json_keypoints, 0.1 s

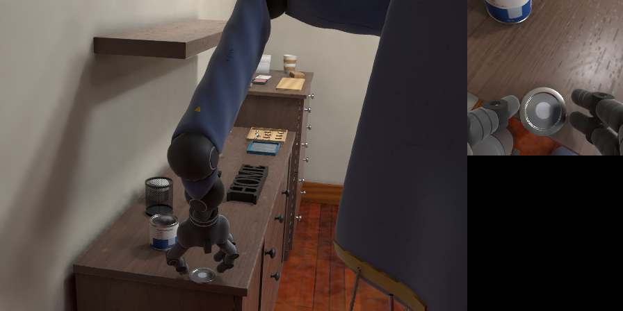R 565 173 31, 42 -25 -87, -33 -94 11, 61, tips 0 -43 176, 15 41 178, -15 41 178. Camera -324 714 628, 78 -54 -31, -56 -83 4
{"arm": {"points": [514.1, 203.1, 136.1, 578.0, 211.2, 27.1, 551.0, 135.4, 35.6], "thumb": [0.0, -42.5, 176.4], "index": [15.2, 40.9, 178.0], "middle": [-15.2, 40.9, 178.0]}}

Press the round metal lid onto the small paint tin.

{"arm": {"points": [514.3, 203.3, 131.0, 578.2, 211.3, 22.0, 551.2, 135.6, 30.5], "thumb": [0.0, -42.2, 176.4], "index": [15.2, 40.6, 178.4], "middle": [-15.2, 40.6, 178.4]}}
